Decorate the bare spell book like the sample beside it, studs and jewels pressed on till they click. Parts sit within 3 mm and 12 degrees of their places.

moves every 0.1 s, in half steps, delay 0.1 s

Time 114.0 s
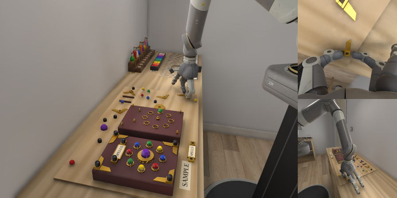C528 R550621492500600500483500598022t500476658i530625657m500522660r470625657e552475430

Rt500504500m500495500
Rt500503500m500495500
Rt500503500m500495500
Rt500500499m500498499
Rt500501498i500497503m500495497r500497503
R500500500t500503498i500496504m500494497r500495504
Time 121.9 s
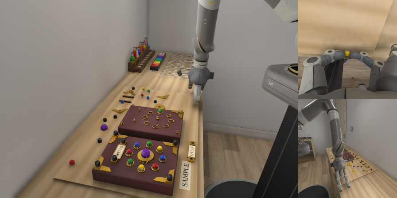C528 R560621475500600500521500598015t500479658i530625657m500517661r470624657e552471418

Rt500503500m500494500
Rt500499499m500499499
Rt500501498i500498502m500495496r500498502
Rt500504498i500496504m500493496r500497503
R500494500i500495504m500494498
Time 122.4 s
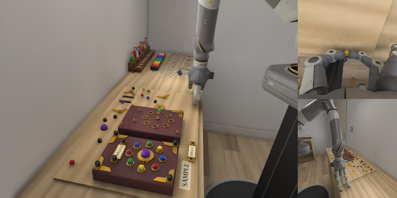C528 R560621475500600500521500598009t500481658i530624657m500514660r470624657e552470418

R499482497i500497503
R492466488t500505498r500498501
R482452476t500505497i500497502m500493496r500498501
R466444456t500506497i500498502m500491496r500498501
R448446435500502500500i500498502m500491495r500495504
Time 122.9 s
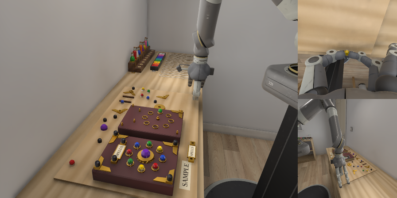C528 R558613472500600500521500598008t500482658i530620661m500513661r470620661e556466412

R437454421i500497502m500490495r500495504
R433466413500500500500t500507496i500499501m500489494r500495504
R430476410e518496410
R428484409t500508495m500487493r500497502e514506415
R429492412e510510425
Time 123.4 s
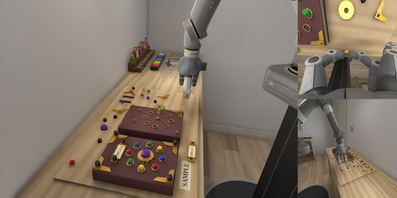C528 R543603453500600501521499598008t500482658i530614666m500513661r470615665e562459387

R436498417t500509495m500486492r500497502e508514436
R442504428t500510495i500499500m500485492
R454510441
R467514459t500511494i500499501m500484491r500498502
R481516477t500511493i500494504m500483490r500497502
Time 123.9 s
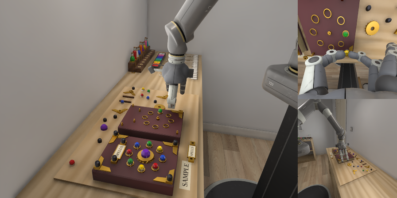C528 R526602431500600501521499598007t500482659i530616664m500513661r470611667e564464370

R491512490
R497506497t500512493i500498501m500482489r500499500
Rt500512492m500481488r500498501
R502500501
Rt500513491i500507495m500480487r500497502
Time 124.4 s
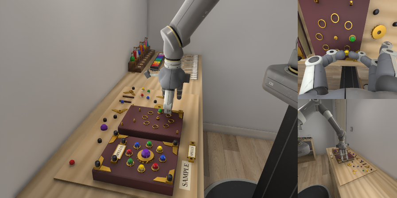C528 R522605426500600501521499598007t500482659i530608670m500513661r470608669e563466369

hold
Rt500514491i500505497m500478486r500498501
R500502500
R502508501t500515490i500502499m500477485r500498501
R502512501498500499500
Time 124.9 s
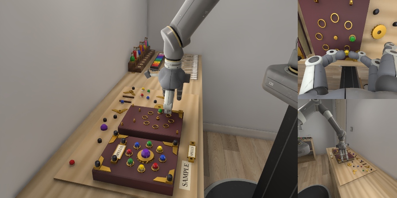C528 R522605426500600501521500598007t500482659i530613667m500513661r470605671e563466369

R502514501t500516490i500499501m500476484r500497501
R499516502
R500518500t500517489m500474483r500498501
R500518500i500499500m500474482r500498501
R500520500
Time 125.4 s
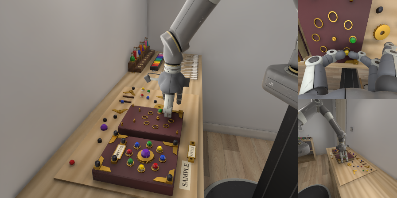C528 R522609426500600500521500598007t500482659i530612668m500513661r470602673e560468370

R502522501t500518488i500498501m500473482r500498502
R504522500t500519487i500494504m500472481r500498501
R504522500t500519488i500493504m500471480r500497501
hold
R504510500
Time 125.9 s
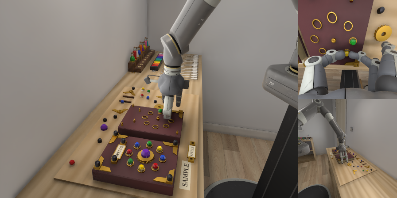C528 R522611427499600500522501598008t500482658i530604672m500513660r470598674e558469371

R504498500t500520488i500495502m500470479r500499501
R504492500i500495503m500469478r500498501
R503492499i500494503
hold
hold
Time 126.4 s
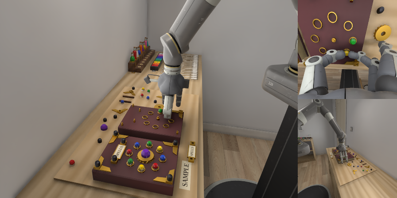C528 R522610426500600500521500598007t500482659i530598675m500513661r470596675e559469370

R500500500t500520486i500498501r500499501
hold
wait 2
Rt500513492m500480487
R502498501t500502499m500496498
R503496499t500499500m500501500
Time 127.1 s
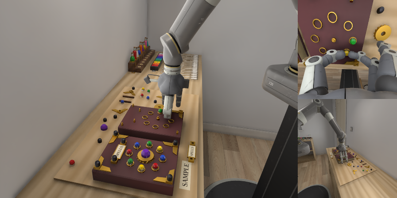C528 R522610426500600500521500598007t500482659i530595676m500513661r470594676e559469370

Rt500497500m500503500
Rt500496500m500504500
Rt500493500i500506497m500507500r500506497
Rt500495499i500517491m500507499r500517491
Rt500498499i500518489m500505499r500517491
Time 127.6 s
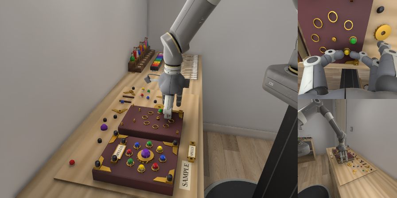C528 R522610426500600500521500598017t500477659i530598675m500518661r470597675e560468370

Ri500516490r500516490
Ri500512491r500514489
Ri500511491r500512490
Rr500509493
R499494502r500505496
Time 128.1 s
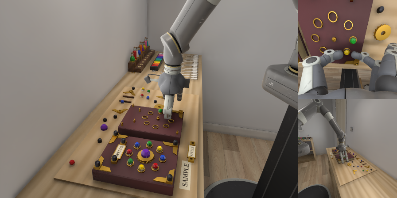C528 R522610426500600500521500598022t500476658i530619662m500521660r470621660e560468370

R499486502
R496474509
R490460524
R482458547
R471468574
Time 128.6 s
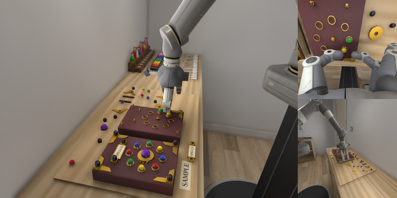C528 R521603430500600500521500598022t500476658i530619662m500521660r470624657e562466371

R463486593
R460502600500502500500
R460516602
R459524600
R460530596
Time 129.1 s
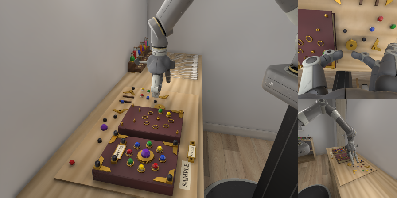C528 R510602456501600499522500598022t500476658i530619662m500521660r470624657e551472387

R465536587e459558561
R471538574i500505496
R475536557
R482530540
R492522520i500504496
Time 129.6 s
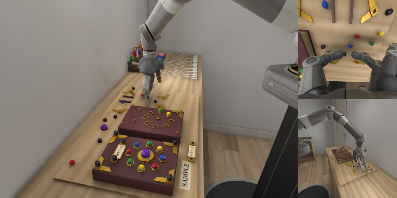C528 R502612477501600499522501598022t500476658i530622660m500521660r470624657e541487404

R496514509
R499508504i500503497
R500504500i500505496
Ri500503497
Ri500503497
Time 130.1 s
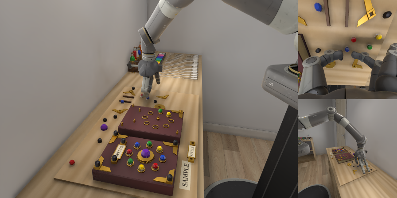C528 R501615479500600500522500598022t500476658i530623658m500521660r470624657e539490407

Ri500501499
hold
R500502500
R500508500
R502516501
R502522501500498500500
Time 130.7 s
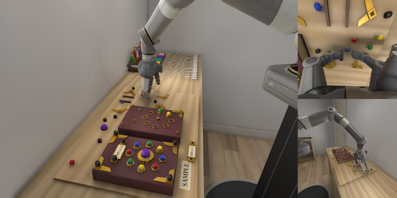C528 R501616479500600500522500598022t500476658i530625657m500521660r470624657e539490407

R501524498
R500518500
R500510500
R500504500
hold
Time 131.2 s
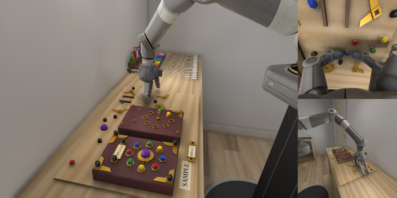C528 R501621479500600500521500598022t500476658i530625657m500521660r470624657e538493408

hold
Rt500505500m500495500
hold
Rm500495500
Rt500504500m500495500
Rt500503500m500495500
Rt500503500m500495500
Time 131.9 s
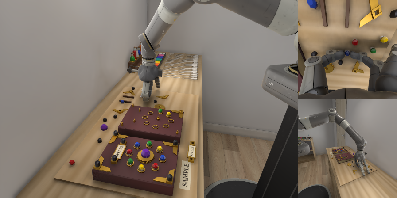C528 R501621479500600500521500598012t500481658i530625657m500516660r470624657e538493408

Rt500501498i500498502m500495497r500499501
Ri500496504r500496503
R501498498t500503498i500495504m500494497r500495504
R501488498i500497502r500495504
R500468500t500504498i500499501m500495498r500496503
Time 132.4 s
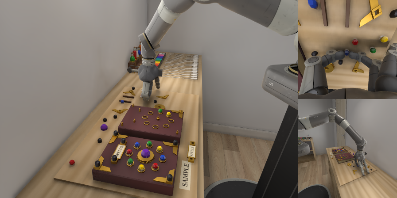C528 R501620479500600500521500598008t500482658i530620661m500513660r470620660e538493408

R501446498t500505498i500502498m500494497r500496503
R501430486i500503498m500493497r500497503
R502424458t500506497m500492496r500497503
R504430431i500497502m500491496r500497502
R504448407t500507497i500497502m500490495r500497502e532456420
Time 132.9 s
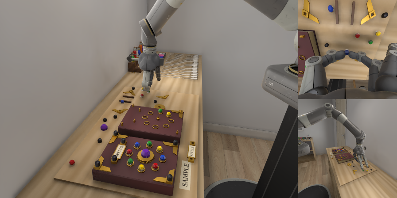C528 R502604473499600500521500598008t500482658i530620661m500513660r470616664e543483402

R505468395e531466416
R505484388t500508496i500496503m500488494r500498501
R507494391
R505506399t500509495i500495503m500486493r500498502
R505516412
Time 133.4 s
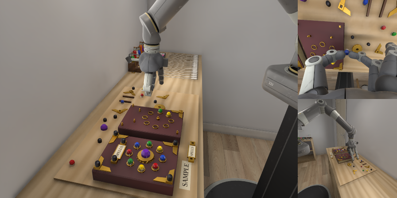C528 R503597444499600500521500598007t500482658i530614666m500513661r470612666e552472381

R505526433t500510494i500497502m500485491r500498502
R502530456
R502526479500502500500t500511494i500498502m500483490r500499500
R499518491
R501510498t500512493i500497501m500482489r500499500
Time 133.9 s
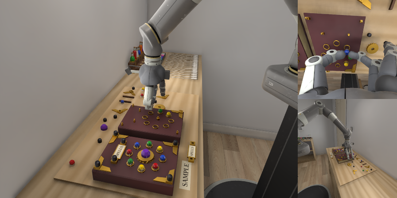C528 R504604430500600500522500597007t500482659i530610668m500513661r470610668e555473371

Ri500498501m500481488r500497502
hold
Rt500513492i500499501m500480487r500497502
hold
Rt500514491i500497502m500479486r500497501
R499502502
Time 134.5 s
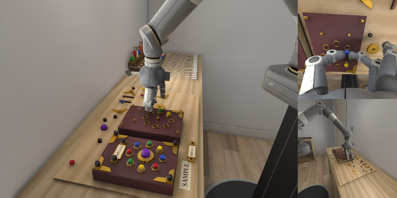C528 R504605430500600500522500598007t500482659i530607670m500513661r470607670e555474371

R501506503t500515491i500497501m500477485r500498501
R501510503
R502512501499500497500t500516490i500498501m500476484r500498502
R500514500
R498518499t500517489i500498501m500475483r500497502
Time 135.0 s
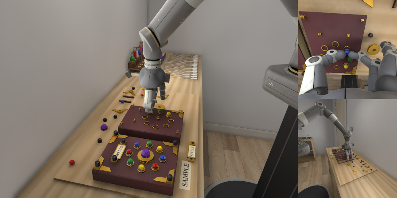C528 R505607430501600500522500598007t500483659i530603672m500513661r470604672e553475372

R500520500
R502520501t500518488i500497501m500473481r500498501
R502520501
R500520500i500498501m500472481r500497501
R500520500
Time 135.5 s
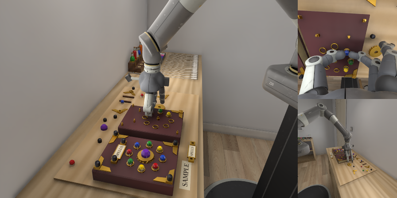C528 R504611430501600500522500598008t500482659i530600673m500513660r470601673e552478372

R500520500t500519488i500498502m500471480r500497501
R500516500
R500502500t500520487i500497501m500470479r500498501
R500494500
R500494500t500521486i500498501m500470478r500498501
hold
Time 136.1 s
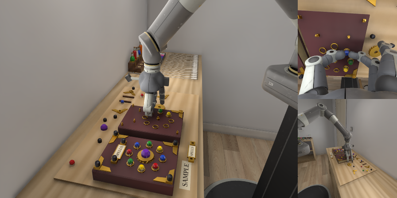C528 R504611430501600500522500598007t500482659i530597675m500513660r470597675e552477373

hold
R500500500
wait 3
Rt500515491i500499500m500477485
R500498500t500504498i500499500m500492497
R500496500t500499500i500501500m500501500
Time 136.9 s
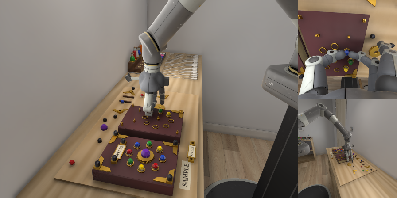C528 R504610430501600500522500598007t500483659i530595676m500513661r470596676e552477372

Rt500497500i500501500m500502500
Rt500496500m500504500
Rt500495500i500501499m500506500r500502499
Rt500494499i500515492m500508499r500514492
Rt500496499i500520488r500520488
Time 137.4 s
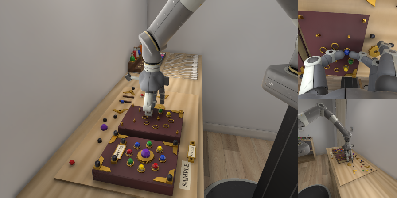C528 R504610430501600500522500598014t500479659i530596676m500516661r470596676e552477372

Ri500522486r500520488
Ri500515489m500501500r500516489
Ri500510492r500510492
hold
R500496500i500503497r500503497
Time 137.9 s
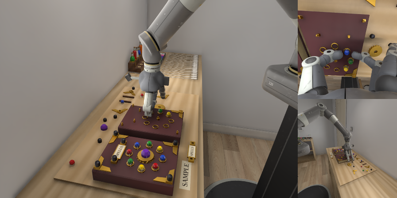C528 R504610430501600500522500598023t500475658i530621661m500522660r470620661e552477372

R499486502t500501500r500502498
R499476508500502500500
R493466523500510500500i500503497
R484460541500516500500
R475466563500524500500
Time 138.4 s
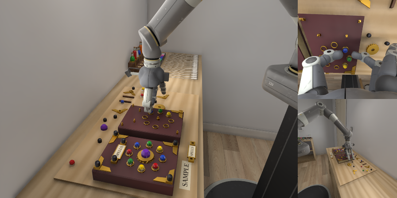C528 R504606432501600500524500597023t500476658i530622660m500522660r470624657e553475373

R470478581500532500500
R467492588500536500500
R467500588500536500500
R467506588500536500500
R467512590501536503500
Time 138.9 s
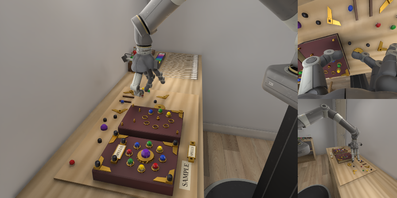C528 R496600454501600500553500585023t500476658i530622660m500522660r470624657e545482384

R469516589501534503500
R470520587502534501500e469560561
R468524586502536501500e472566564
R467528584501534503500e477566568
R470528581501532503500
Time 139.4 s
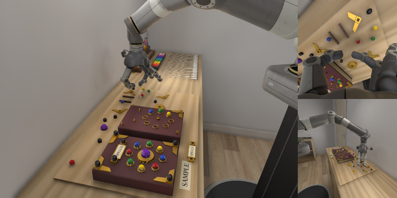C528 R488604476501600500576499565023t500476658i530622660m500522660r470624657e536498402

R474528571501528503500
R478528556501522503500
R483526543501518503500
R490520526501512503500
R495514513
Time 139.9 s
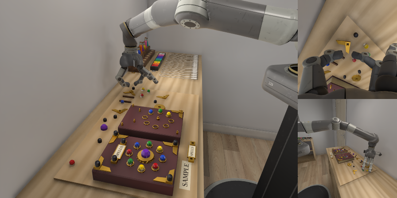C528 R480612496501600499591499541023t500476658i530622660m500522660r470624657e534513419

R496508505
hold
R500502500500502500500
hold
hold
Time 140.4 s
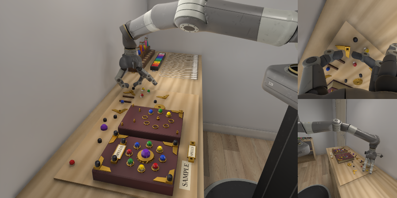C528 R479615498501600500592500538023t500476658i530622660m500522660r470624657e534516421

R500500500
R500506500
R502512501501502503500
R502522501
R500526500
R500522500
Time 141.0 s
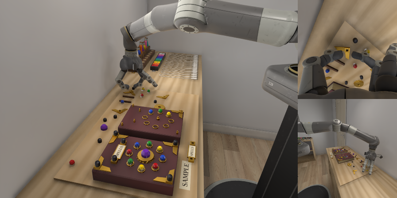C528 R479618498500600500593500537023t500476658i530622660m500522660r470624657e534517421

R500514500
hold
R502502501
hold
hold
